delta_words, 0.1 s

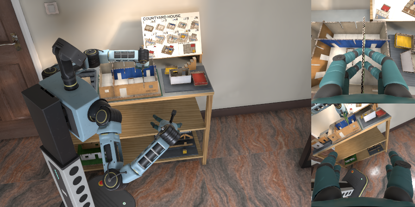R 8 1036 1055, -6 54 84, 94 32 -14, 112, tips 19 -66 131, 19 66 131, -19 66 131, -19 -66 131. L -140 1126 1708, -13 74 66, 99 4 14, 0, tips 19 7 130, 19 -6 131, -19 -6 131, -19 8 130. Base. Camera 1307, -3 65 76, 100 4 0

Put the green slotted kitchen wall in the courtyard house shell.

R right 0i500500500m500500500 L down 5t500475484i500539467m500538469r500466476 B500500500
